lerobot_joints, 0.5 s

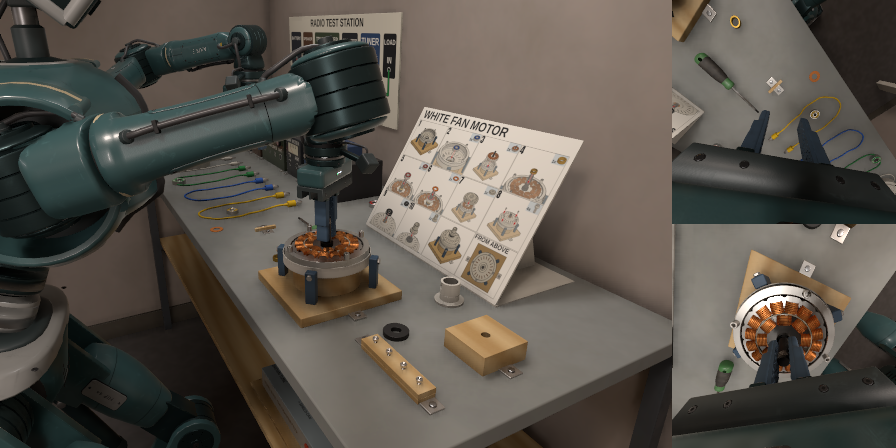R joints 106 15 -104 98 -76 78 -56, 419 -3 111, 0 0 -100, -70 -71 0, 14. L joints 126 74 -108 120 -73 101 -90, 355 329 201, -1 1 -100, -70 71 2, 40. Torso joints 322. Base. Camera 182 -770 436, 29 88 -36, 95 -32 0
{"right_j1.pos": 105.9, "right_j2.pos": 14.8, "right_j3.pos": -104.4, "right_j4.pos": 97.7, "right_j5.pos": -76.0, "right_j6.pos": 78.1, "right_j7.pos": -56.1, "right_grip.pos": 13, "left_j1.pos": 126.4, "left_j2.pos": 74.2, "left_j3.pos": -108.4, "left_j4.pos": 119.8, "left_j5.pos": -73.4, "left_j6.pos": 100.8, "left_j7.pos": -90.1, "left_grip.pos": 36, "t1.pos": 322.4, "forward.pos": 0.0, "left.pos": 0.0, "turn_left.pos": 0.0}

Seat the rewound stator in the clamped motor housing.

{"right_j1.pos": 106.1, "right_j2.pos": 15.2, "right_j3.pos": -104.5, "right_j4.pos": 97.7, "right_j5.pos": -75.8, "right_j6.pos": 77.8, "right_j7.pos": -56.0, "right_grip.pos": 26, "left_j1.pos": 126.3, "left_j2.pos": 74.2, "left_j3.pos": -108.5, "left_j4.pos": 119.8, "left_j5.pos": -73.5, "left_j6.pos": 100.7, "left_j7.pos": -90.2, "left_grip.pos": 36, "t1.pos": 323.1, "forward.pos": -0.1, "left.pos": -0.1, "turn_left.pos": 0.0}
